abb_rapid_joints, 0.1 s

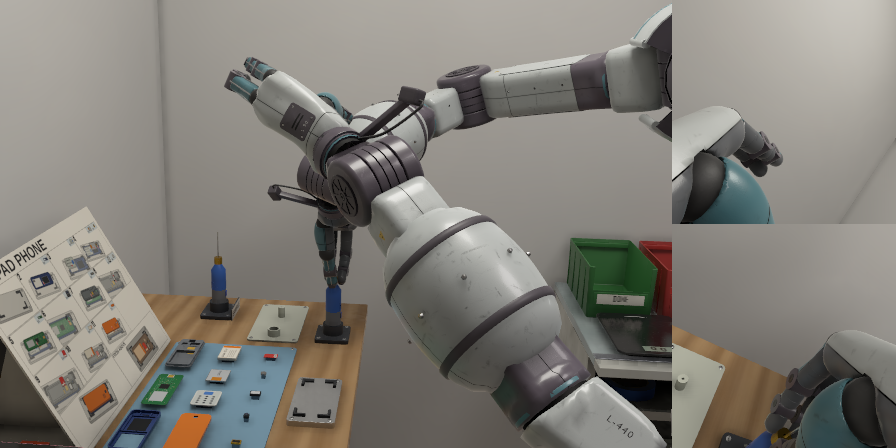R joints 92 44 -96 103 64 -112 158, 634 -277 129, -1 0 -100, -13 -99 0, 4, tips 21 45 153, 35 70 154, 9 68 154. L joints 35 40 -12 125 77 -22 51, 633 106 516, 16 -99 0, -89 -14 -43, 119, tips 21 14 152, 30 -130 154, 6 -130 154. Torso joints 530. Base. Camera 423 1155 630, 14 -95 -27, -99 -15 2
T_ROB_R: MoveAbsJ [92.2,44.0,-96.4,103.3,63.8,-112.2,157.7], vmax, fine, tool0;
T_ROB_R: g_MoveTo 3.6;
T_ROB_R: Set_thumb [21.0,45.3,153.3];
T_ROB_R: Set_index [34.6,70.2,154.4];
T_ROB_R: Set_middle [9.1,68.4,154.5];
T_ROB_L: MoveAbsJ [35.0,39.8,-11.6,125.2,77.3,-22.5,50.6], vmax, fine, tool0;
T_ROB_L: g_MoveTo 119.0;
T_ROB_L: Set_thumb [21.4,13.5,151.9];
T_ROB_L: Set_index [29.9,-129.6,153.6];
T_ROB_L: Set_middle [5.8,-130.1,154.5];
Set_torso [530.4];
Set_base [0.0,0.0,0.0];

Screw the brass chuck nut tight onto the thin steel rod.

T_ROB_R: MoveAbsJ [93.6,43.8,-98.1,103.5,64.3,-111.3,158.2], vmax, fine, tool0;
T_ROB_R: g_MoveTo 0.0;
T_ROB_R: Set_thumb [22.0,50.8,151.3];
T_ROB_R: Set_index [33.1,67.2,153.4];
T_ROB_R: Set_middle [9.1,65.4,153.0];
T_ROB_L: MoveAbsJ [35.1,39.8,-11.6,125.2,77.3,-22.5,50.7], vmax, fine, tool0;
Set_base [0.2,0.0,0.0];
